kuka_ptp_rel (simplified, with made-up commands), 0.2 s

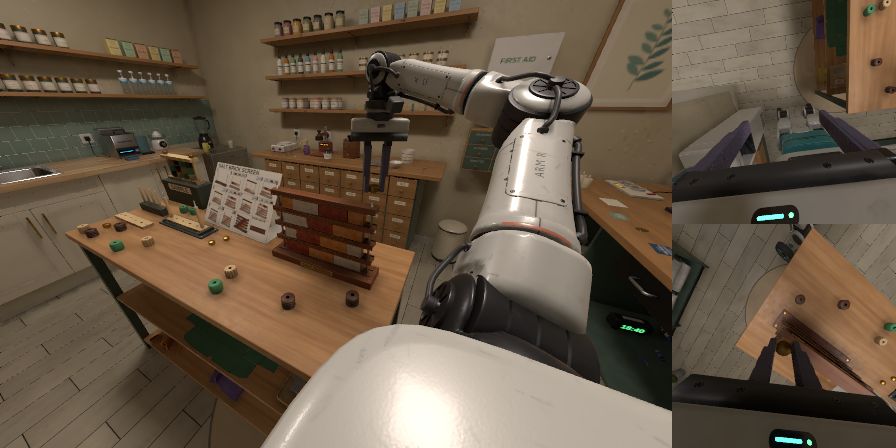R joints 18 120 -14 73 -64 104 -140, 282 -636 328, 0 0 -100, 88 47 0, 29. L joints 162 10 -126 68 -22 107 -135, 363 85 492, 0 0 -100, 0 -100 0, 128. Torso joints 391. Base. Head -63 29. Camera 112 -81 528, 40 -78 -48, -89 -45 0

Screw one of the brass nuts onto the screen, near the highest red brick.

R: PTP_REL {A1 1.95, A2 -1.38, A3 -2.19, A4 1.87, A5 -1.32, A6 -1.53, A7 -0.82}
R: GRIP(18.7)
L: PTP_REL {A1 0.01, A2 0.17, A3 -0.04, A4 0.14, A5 -0.05, A6 -0.05, A7 -0.06}
